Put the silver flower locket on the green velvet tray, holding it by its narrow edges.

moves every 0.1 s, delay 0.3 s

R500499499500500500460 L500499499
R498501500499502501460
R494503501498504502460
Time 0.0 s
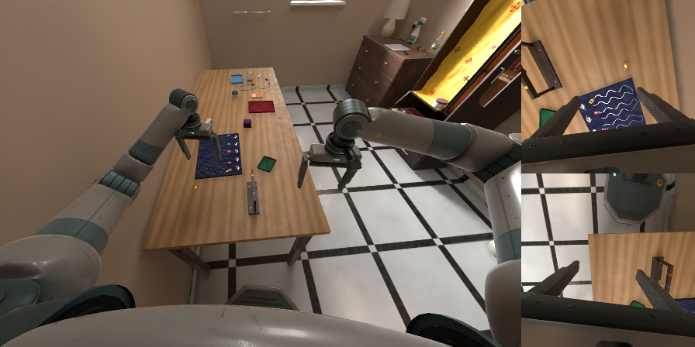C551 R550626337500600500400500507128e630566310 L435642387500600500400500507128e394606319

R490507503496508504460
R485510505494511506460
R482512507492514508485
R479514509491516509500
R478514510490517510500
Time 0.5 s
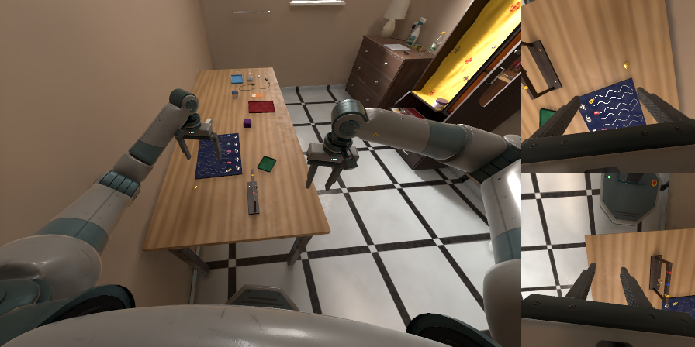C551 R548627338497600497401498513047e629567311 L435642387500600500400500507128e394606319

R477515511490518511500
R476514512490518511500
R476514512490518511500
R476514512490518510500
R476514512490518510500
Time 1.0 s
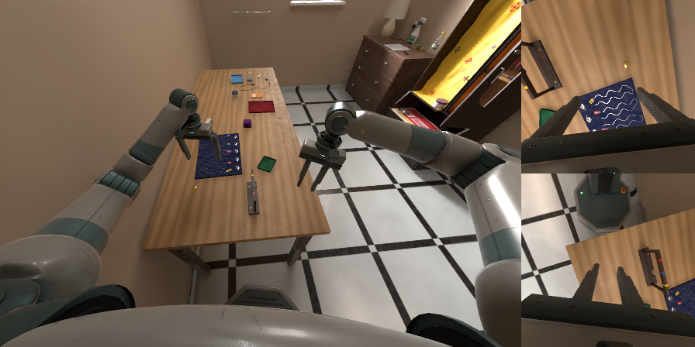C551 R539633343482597485408488537040e626574312 L435642387500600500400500507128e394606319

R476514513490519510500
R476515513490519511500
R476514513490519511500
R476514513491518511500
R477514512491518510500
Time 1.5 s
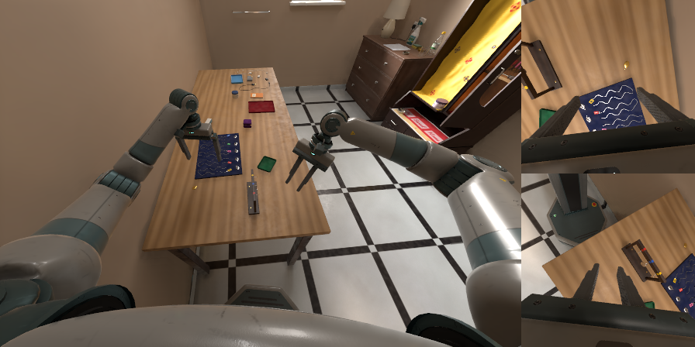C551 R529640348463590478423484562040e622582312 L435642387500600500400500507128e394606319

R477514513490518510500
R477514513490518510500
R476515512490519511500
R476515512490519511500
R477515512490519511500
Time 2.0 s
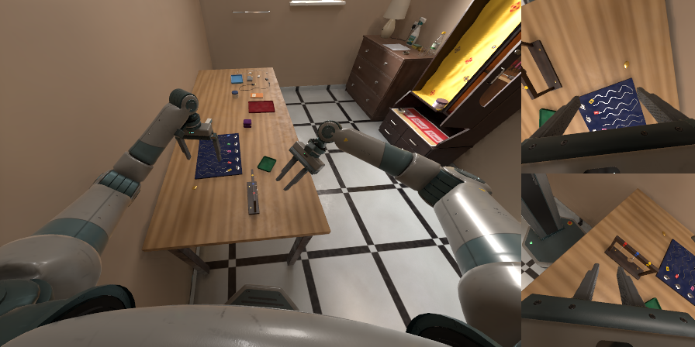C551 R519646354444580477444485582040e619592311 L435642387500600500400500507128e394606319

R477515512490518510500
R477515511490518510500
R478515509491517510500
R481515507492516509500
R485513504494513507500
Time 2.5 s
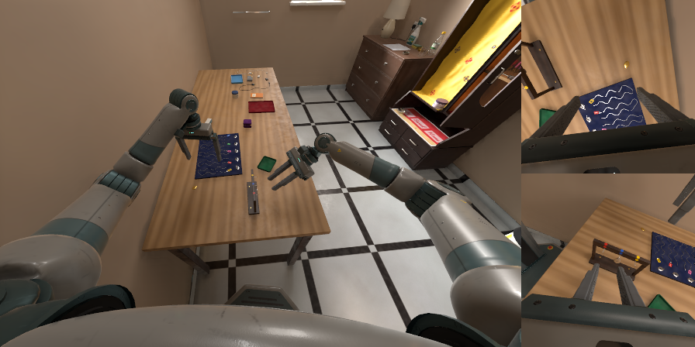C551 R509652359428567483470492595040e615602308 L435642387500600500400500507128e394606319

R487511502496508504500
R491508500498504502500
R495505500499502501500
hold
hold
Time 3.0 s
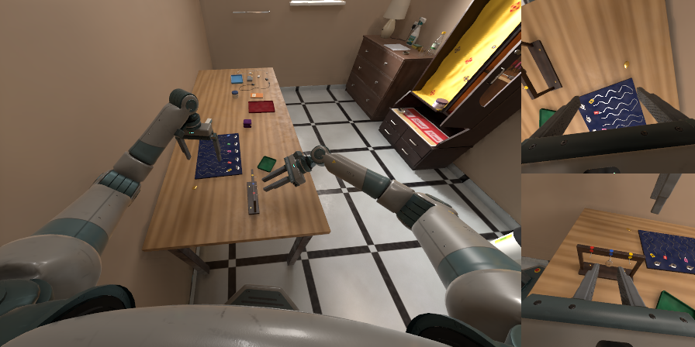C551 R502658362419558490488499599040e612611304 L435642387500600500400500507128e394606319

hold
hold
hold
R500498498
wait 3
R496502498
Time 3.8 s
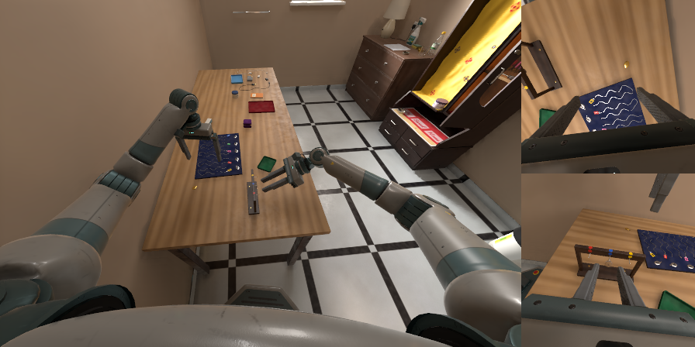C551 R501659362419557491490500599040e611612303 L435642387500600500400500507128e394606319

R491506497501500500495
R487509497
R486509497501501500495
R488508498500501500495
R491506498500500500500
R495504498
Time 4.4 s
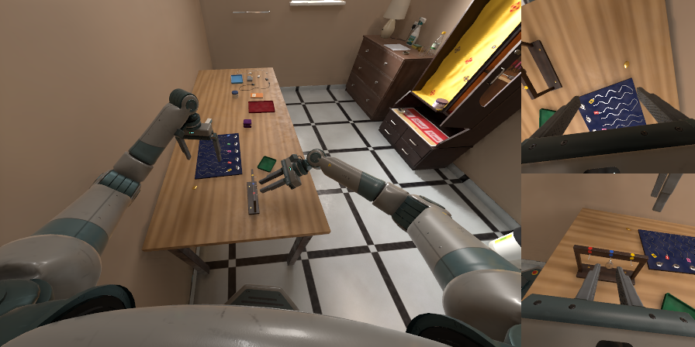C551 R498661362419558492490500599032e609613303 L435642387500600500400500507128e394606319

R497501498
hold
R499499499
hold
R500499499500500500495
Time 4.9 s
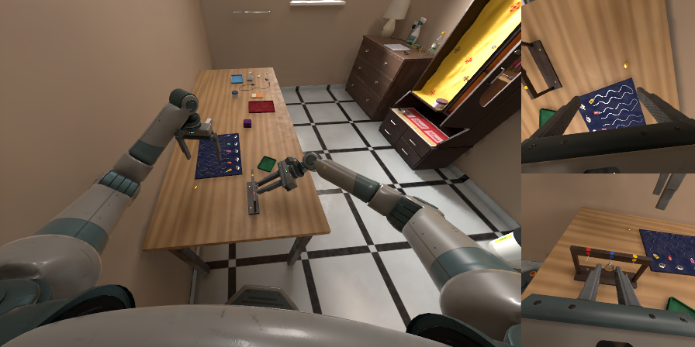C551 R495664361419558492490500599030e607615304 L435642387500600500400500507128e394606319

hold
hold
R500499499500500500495
hold
R500499499500500500495
hold
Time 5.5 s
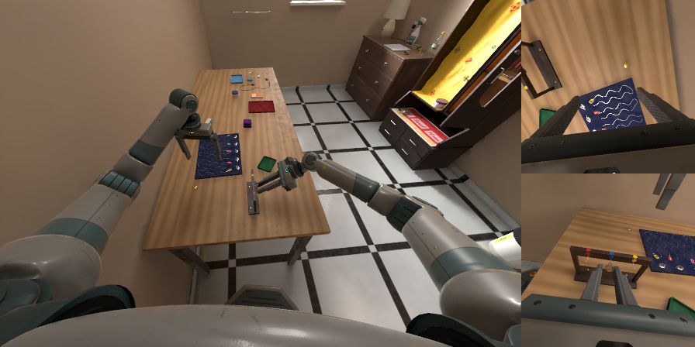C551 R495664361419558492490500599025e607615304 L435642387500600500400500507128e394606319

hold
hold
R501499499500500500495
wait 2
R501498499501500497500
R503498499501500492500
R505497500502500488500e502478516
R506497500502500484500
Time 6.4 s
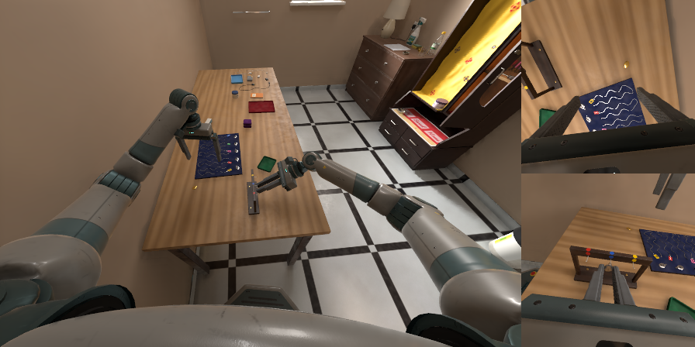C551 R495664361419558491490500599019e607615304 L435642387500600500400500507128e394606319

R507497500502500482500
R507496499502500480500
R508495499502500479500
R508493500502500479500
R508492500502500479500
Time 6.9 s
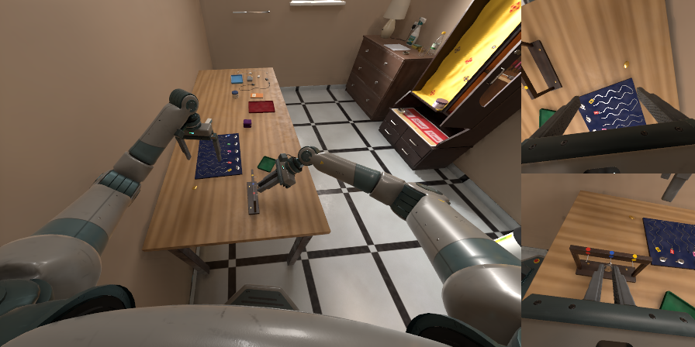C551 R497663361431572493490500599019e607607310 L435642387500600500400500507128e394606319

R509490500502500479500
R511488500502500478500
R513485501502499478500
R515485502503497482500
R514485504504494487500
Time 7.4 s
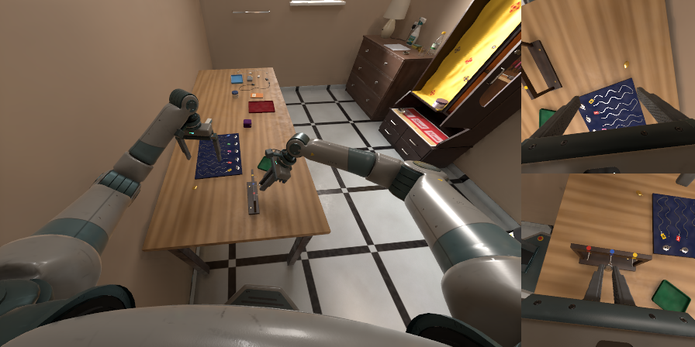C551 R500661362456590496490500599019e603594319 L435643387500600500400500507128e394606319

R515486510505490491500
R514486518505486492500
R512488526506483492500
R510492531507481491500
R507495535507481491500
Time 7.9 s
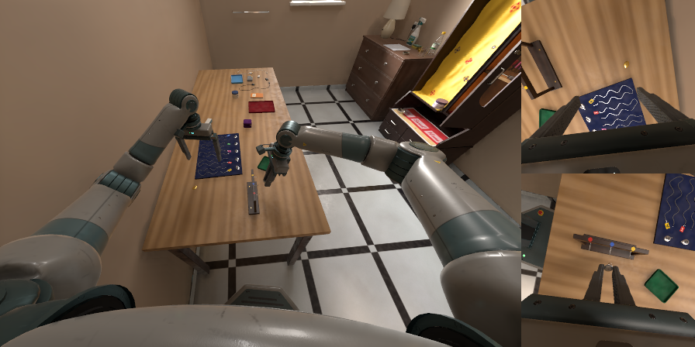C551 R505656363475597498484498599019e598584326 L435643387500600500400500507128e394606319

R505499536508481491500
R503501537508481491500
R502504537508481491500
R501506537508480491500
R500508536508480491500
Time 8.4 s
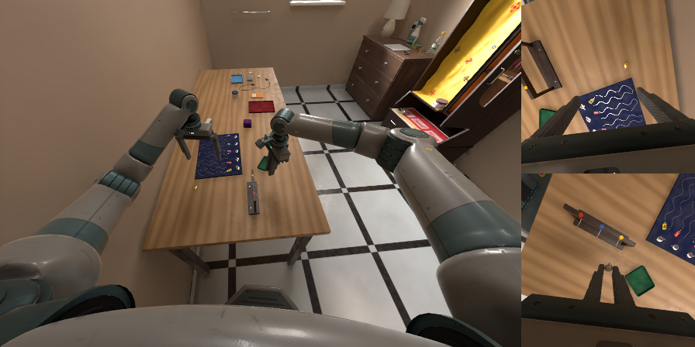C551 R509653378488599503455492589019e590577331 L435643387500600500400500507128e394606319

R499509535508480491500
R499511535508481491500
R499513534508481491500
R499515533509481491500
R498517532509480491500
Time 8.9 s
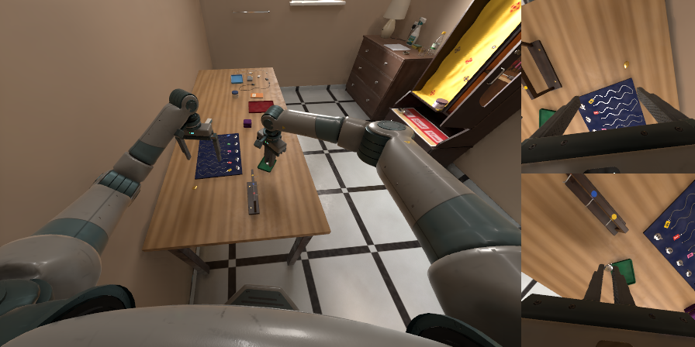C551 R509656392498599510433491574019e577574334 L435643387500600500400500507128e394606319

R498520530509480491500
R498522528508480491500
R498525525508481491500
R498527522507485493500
R499528517505489495500
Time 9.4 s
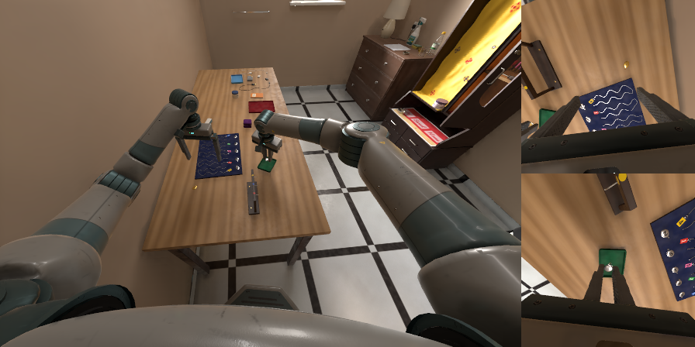C551 R508664408507597523413495548019e564576335 L436643387500600500400500507128e394606319

R499526511503493497500
R500522506
R501514502
hold
hold
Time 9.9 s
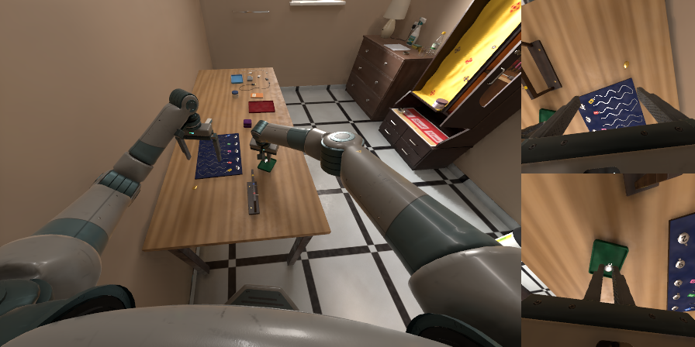C551 R507675416511594531405500531019e553582333 L436643387500600500400500507128e394606319

hold
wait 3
R501498497
hold
hold
hold
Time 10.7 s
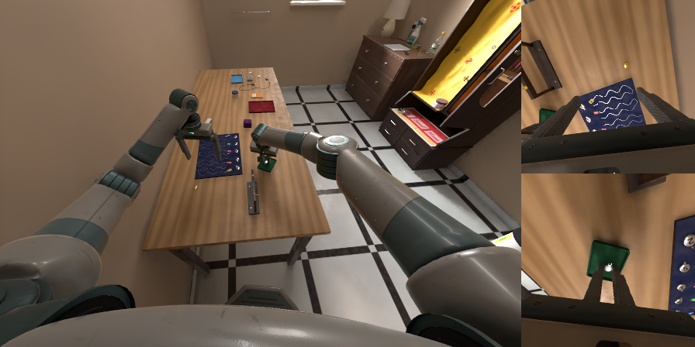C551 R507678417511594532405500531019e550584332 L436643387500600500400500507128e394606319

hold
R502500497
R503502496
R504504495
R504504494
R503504494
R502504495
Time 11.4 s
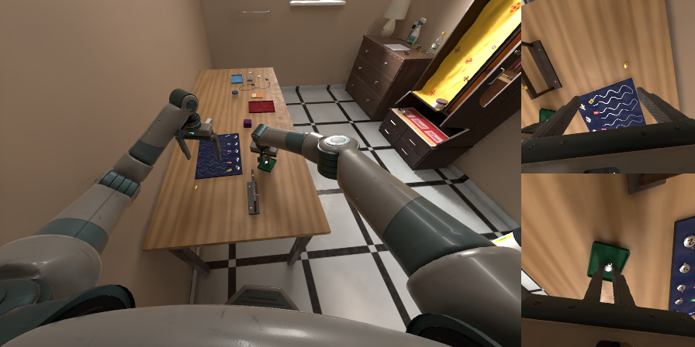C551 R507678416511594532405500531019e551585332 L436643387500600500400500507128e394606319

R502504497
R502503498
R501502498
R501499498
hold
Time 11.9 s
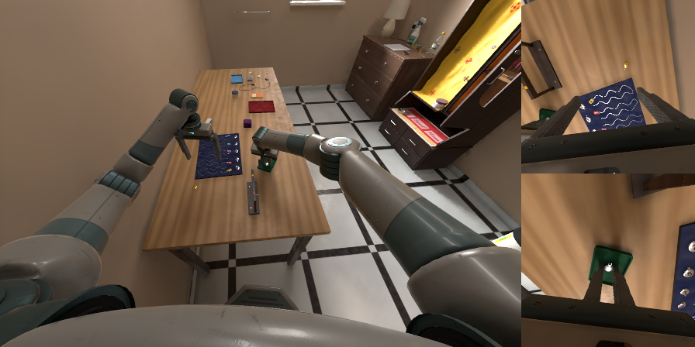C551 R508681415511594532405500531019e553586332 L436642387500600500400500507128e394606319

hold
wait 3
R501499498500500500510
hold
hold
R501497498
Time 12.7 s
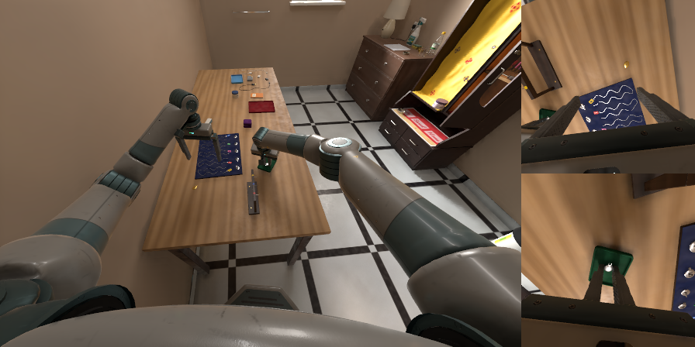C551 R508681415511594532405500531019e553586332 L436643387500600500400500507128e394606319

R501496498501500501500
R501490497
R500483496500500500503
R500471495500500500500
R498461493500500500520
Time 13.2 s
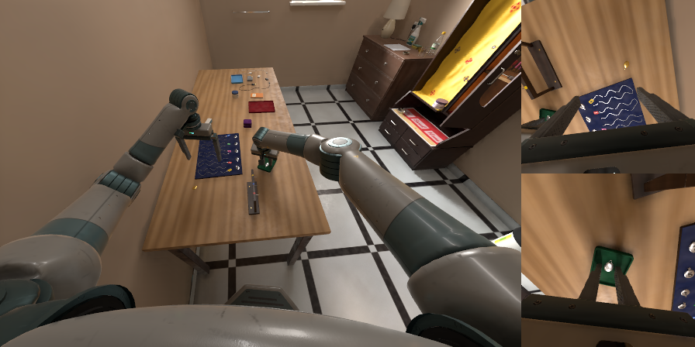C551 R508681415510594532405500531029e553586332 L436643387500600500400500507128e394606319

R499456492
R499457491500500500510
R499466492
R500476495
R500486497
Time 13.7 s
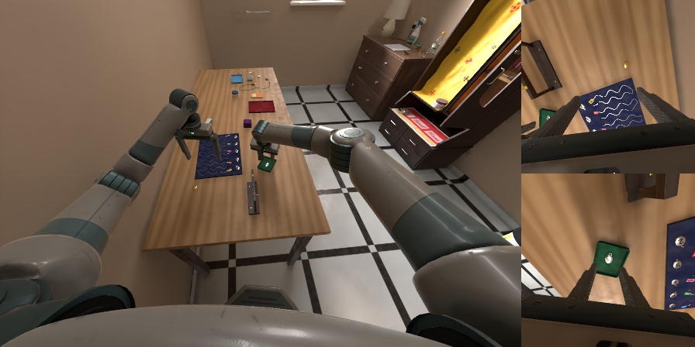C551 R508671413510594533405500531050e560578335 L436643387500600500400500507128e394606319

hold
hold
hold
hold
hold
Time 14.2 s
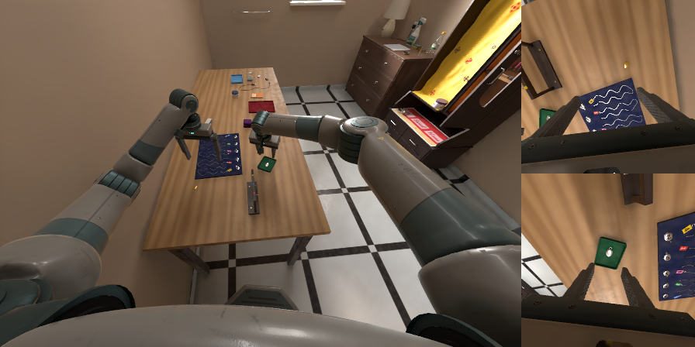C551 R507660412510594533405500531060e563572336 L436643387500600500400500507128e394606319

hold
hold
hold
hold
hold
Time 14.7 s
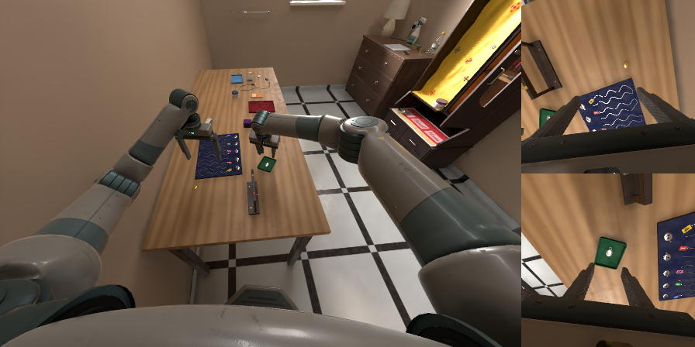C551 R507660411510594533405500531060e563572336 L436642387500600500400500507128e394606319

hold
hold
hold
hold
hold
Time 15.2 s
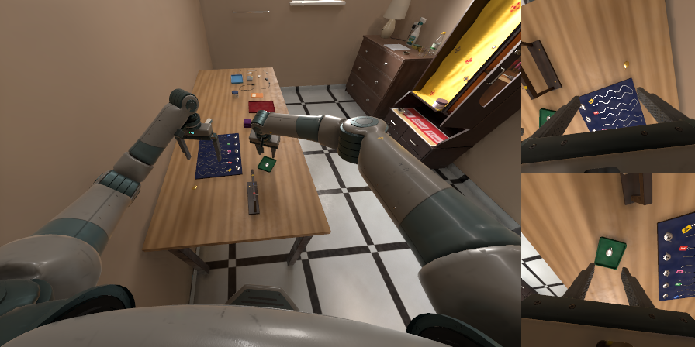C551 R507660411510594533405500531060e563572336 L436643387500600500400500507128e394606319

done
